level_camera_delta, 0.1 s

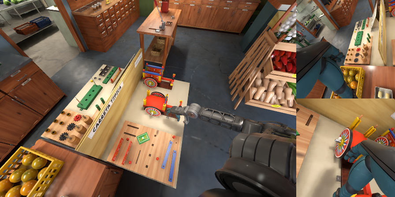R 197 800 391, 1 100 0, -78 1 63, 84, tips 14 -3 125, 23 96 126, 6 96 125, -10 40 66. L -462 263 -193, 0 100 0, 33 0 -94, 96, tips 15 12 123, 21 -106 124, 4 -106 125, -13 -107 122. Base. Head -48 55. Camera 1805, 0 81 58, 100 0 0

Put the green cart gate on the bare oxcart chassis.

R456512460500512500501t500499500i500501500m500500500r500500500 L500500500 B500500500
